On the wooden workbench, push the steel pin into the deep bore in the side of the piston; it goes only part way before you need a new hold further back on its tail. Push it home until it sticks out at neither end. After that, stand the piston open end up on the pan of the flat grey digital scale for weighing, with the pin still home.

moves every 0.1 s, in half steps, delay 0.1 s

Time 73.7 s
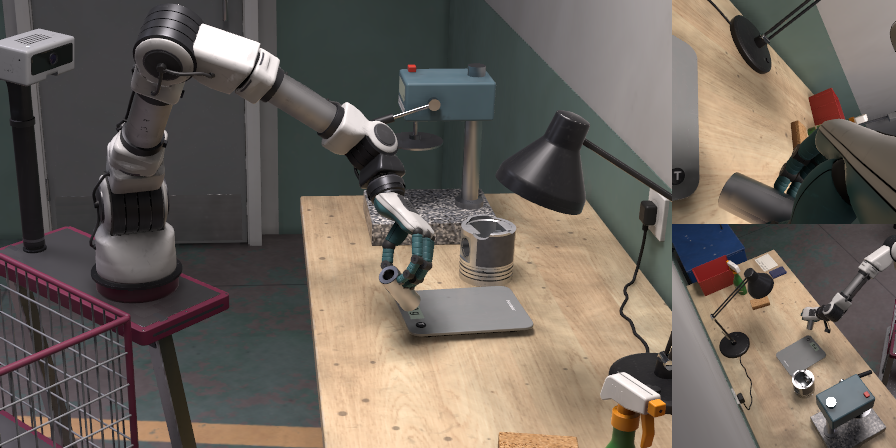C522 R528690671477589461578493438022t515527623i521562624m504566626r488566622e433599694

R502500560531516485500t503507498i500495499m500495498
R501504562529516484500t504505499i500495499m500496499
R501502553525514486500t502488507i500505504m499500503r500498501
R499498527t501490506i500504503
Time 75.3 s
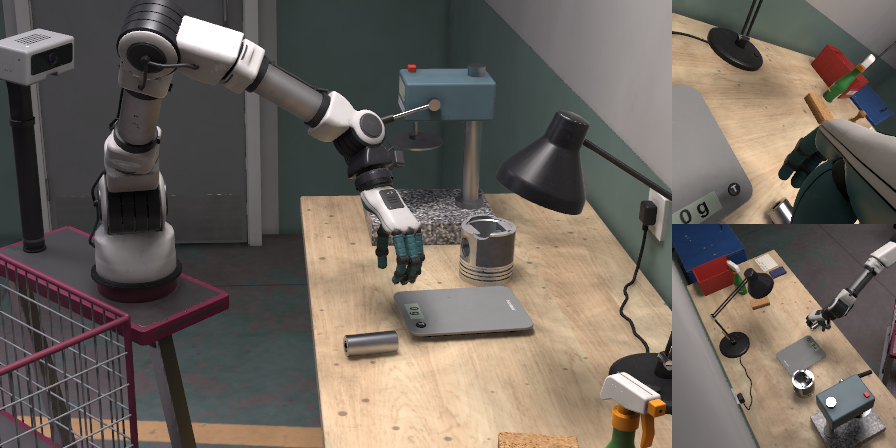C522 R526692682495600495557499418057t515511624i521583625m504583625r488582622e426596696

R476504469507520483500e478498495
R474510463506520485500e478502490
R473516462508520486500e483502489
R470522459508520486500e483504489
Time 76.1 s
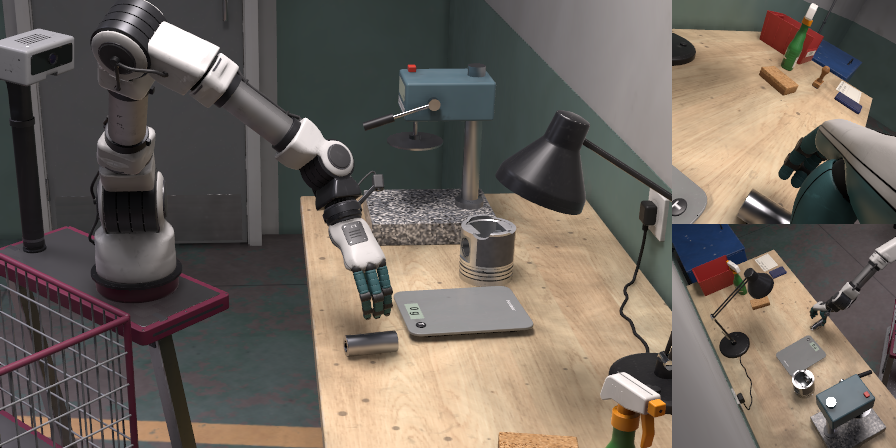C522 R517700667517599504529499404058t515510624i521583625m504584625r488584622e418597692

R485546481501508494500
R491544491500504496500
R495538497e513526468
R497528501e511524472
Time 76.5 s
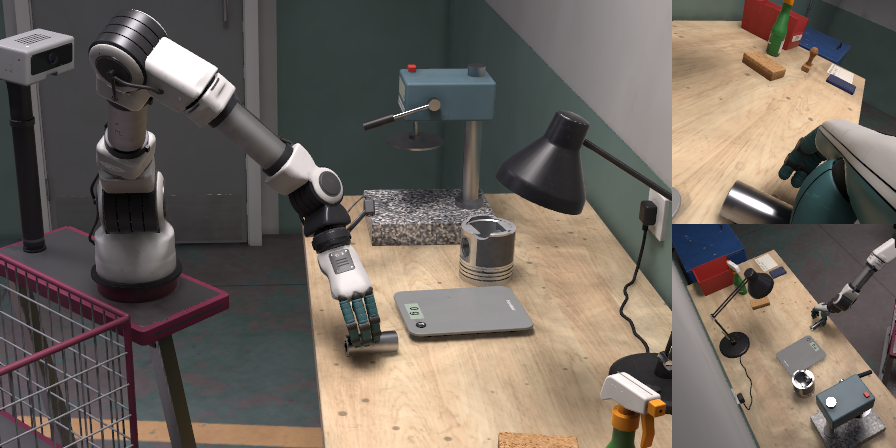C522 R514710662522597505522500403058t515510624i521583625m504584625r488584622e419600687

R497520501
hold
hold
hold
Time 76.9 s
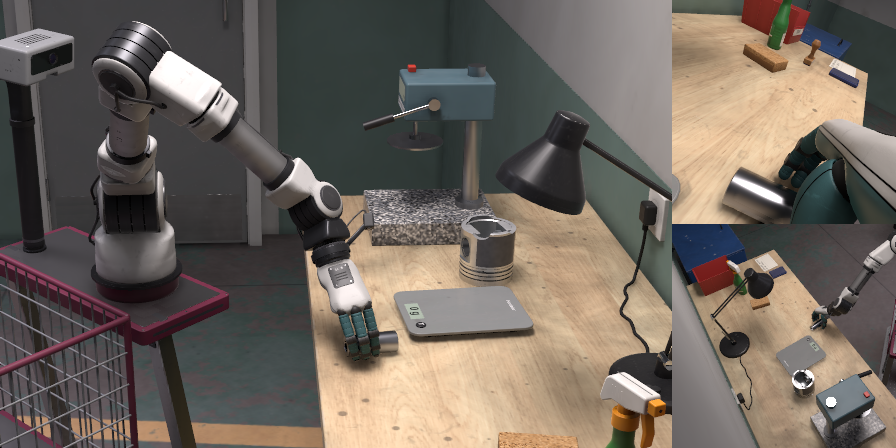C522 R514715662522597505522500403058t515510624i521583625m504584625r488584622e420604683

R496500498t500504500i500498500m500499500r500497500
Rt500510500i500495500m500497500r500494500
R496500500t500506500i500495500m500495500r500495500
Rt500504500i500495500m500495500r500495500
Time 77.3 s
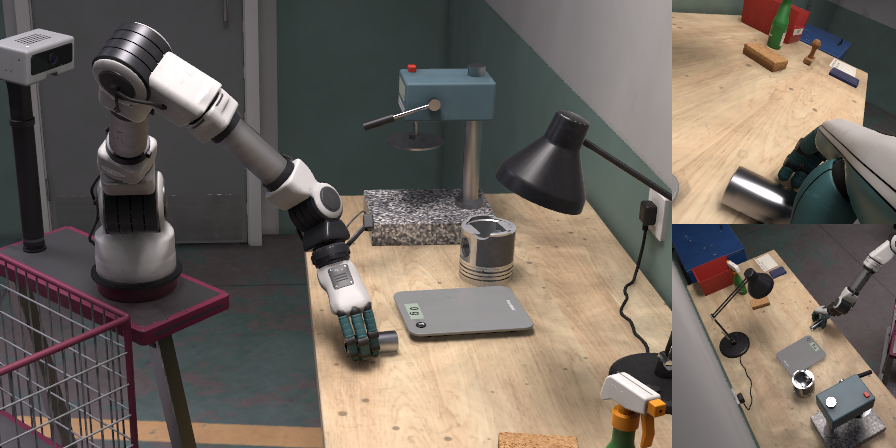C522 R514715662522597505522500403050t515516624i521580625m504582625r488580622e420604682

Rt500503500i500495500m500495500r500495500
Rt500503500i500495500m500495500r500495500
Rt500503500i500495500m500495500r500495500
Rt500504500i500495500m500495500r500495500
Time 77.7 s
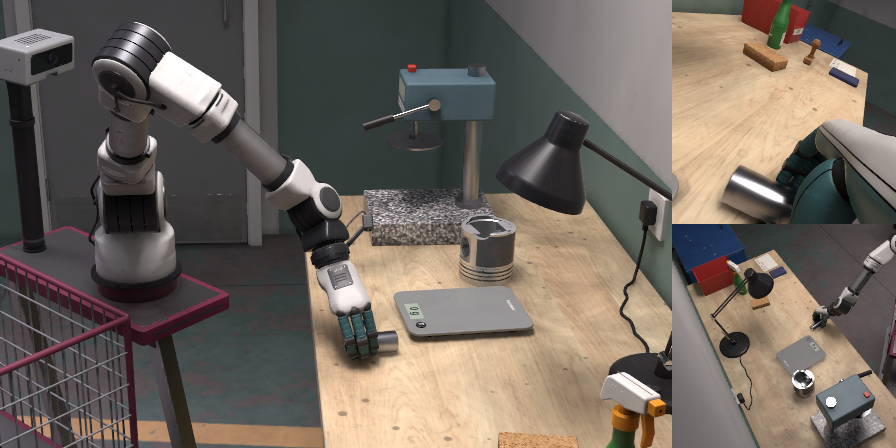C522 R514716662522597505522500403040t515519624i521574625m504575625r488574622e420604682

Ri500495500m500495500r500495500
Rt500504500i500495500m500495500r500495500
Rt500499500i500495500m500495500r500494500
Ri500501500m500495500r500500499
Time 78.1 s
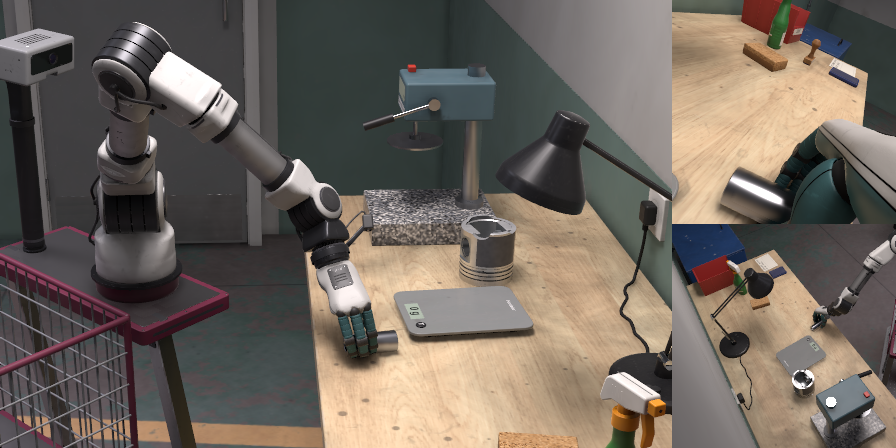C522 R514716662522597505522500403033t515521625i521569626m504570626r488569622e420604682

Rt500511498i500495499m500498499r500498499
Rt501524494i500490497m500497498r500497499
Rt502531490i499484495m500494497
Rt502529491r500496499
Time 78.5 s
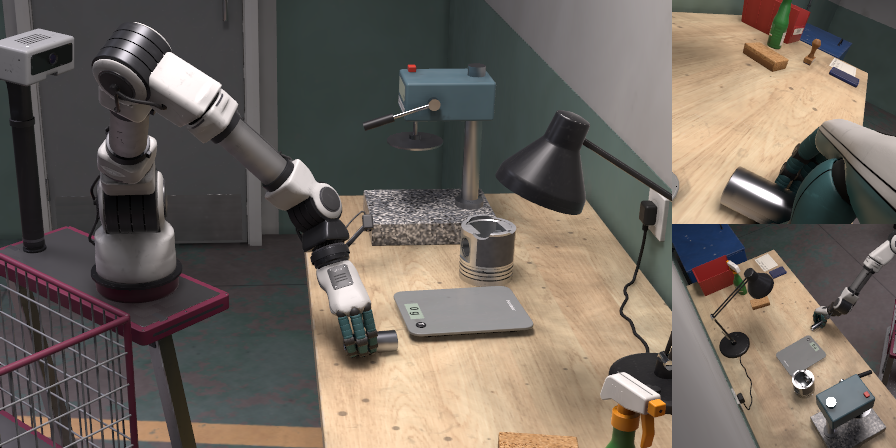C522 R514716662522597505522500403031t515522624i521568625m504569625r488568622e420604682

Rt502529491i499484495m501492497r500495499
hold
hold
R496482498
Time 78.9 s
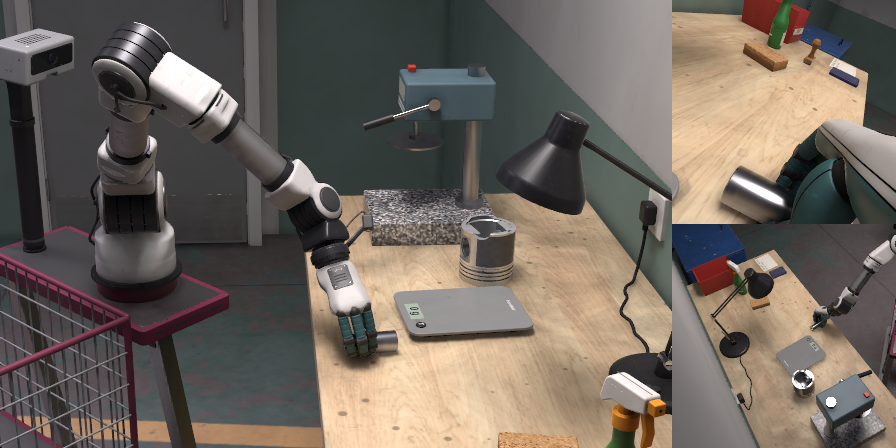C522 R514716662522597505522500403030t515523624i520568625m504568625r487568622e420604682

R497468501503500499500
R501452510505498498500
R504438522506498497500e479472534
R509436546512496495500e479474534
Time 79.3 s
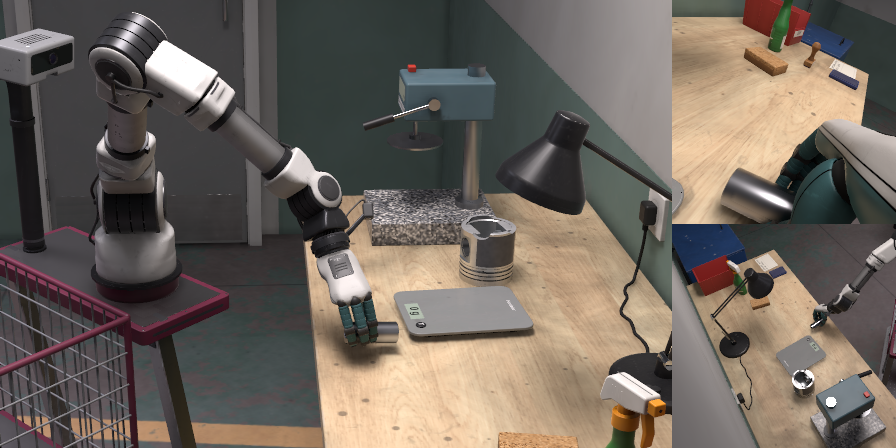C522 R514709664523597507523502403030t515523624i520568625m504568625r487567622e418601686

R515444565514494494500e483478532
R520466581517492493500
R522484587520494493500
R522496589520494493500
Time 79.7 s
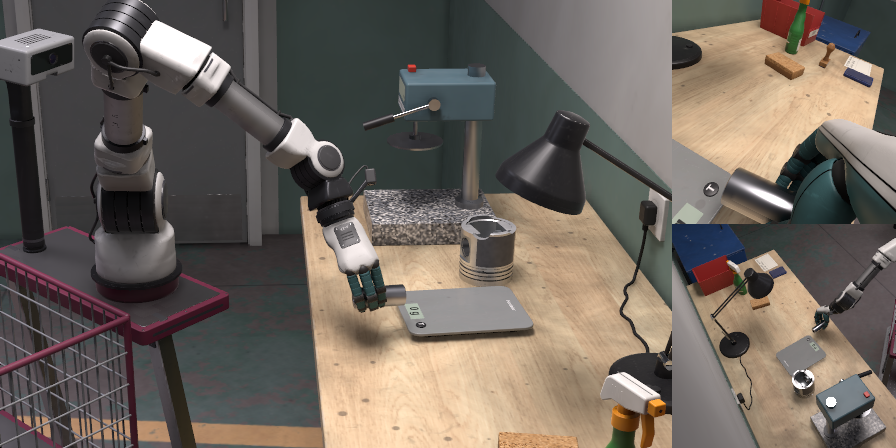C522 R518701678526595519527511404030t515523624i520568625m504568625r487567622e415596693

R522500589520494493500e514506491
R521500591520492493500e516510488
R521500588518494492500e519510490
R521500591518494492500
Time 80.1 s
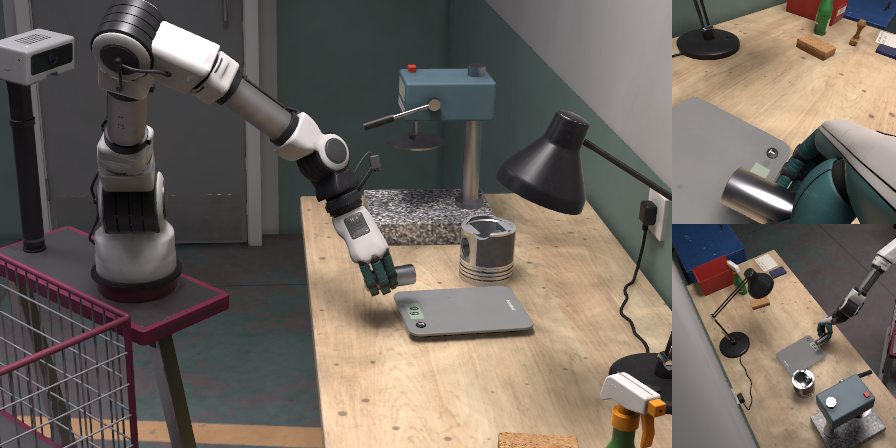C522 R524702698529590533532523408030t515523624i520568625m504568625r487567622e418596693

R522500587519494494500m500493498r501495499
R522500587519492494500
R525502584518492492500
R530506566515494492500e543522484
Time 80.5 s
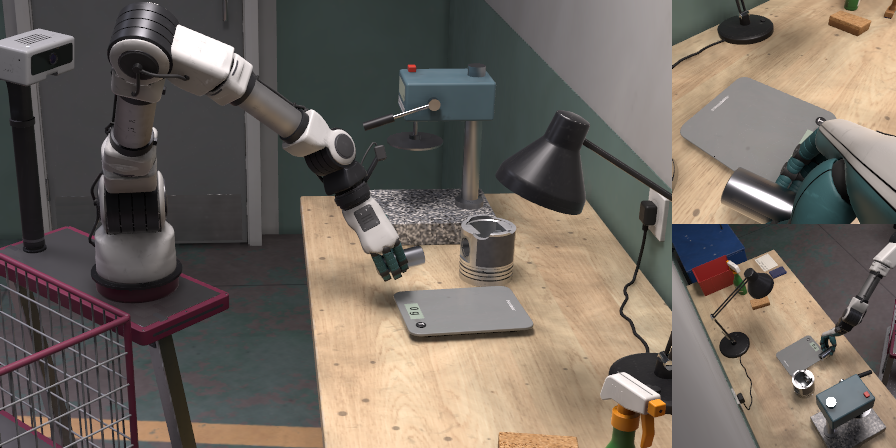C522 R529703718531583546538533414030t516523624i520568625m504568625r488567622e424598692

R536510547514496496500
R534510525511498497500
R525506513506498497500
R513500505
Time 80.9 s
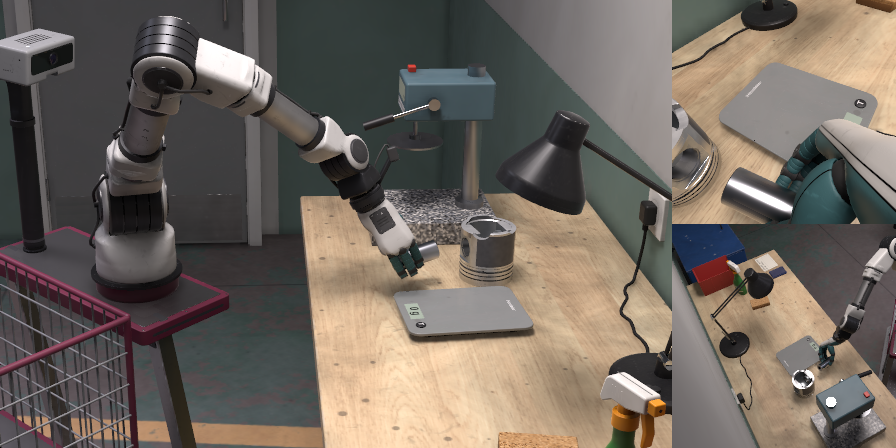C522 R537706727532578554541539418030t516523624i520568625m504568625r488567622e433603688

hold
hold
hold
Rt501528491r500495498
R498494499
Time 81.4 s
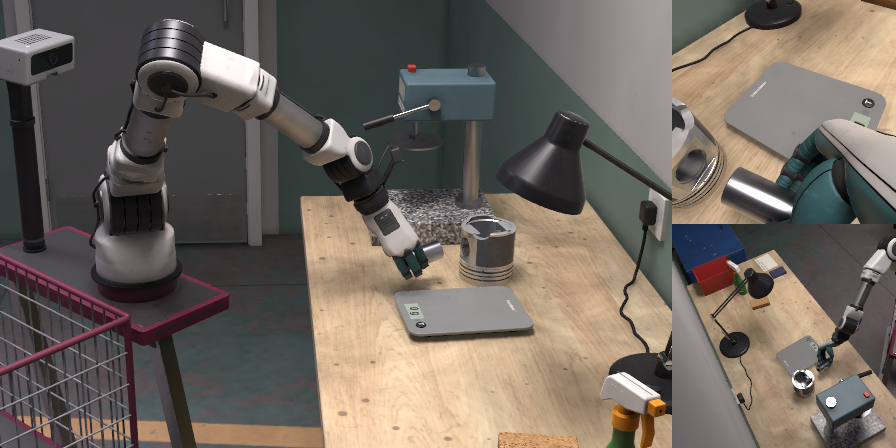C522 R538706728533577554542540418030t516523624i520568625m504568625r488567622e435604688

R505494503501502498500
R514496508
R525496513503504499500
R533496515503504499500
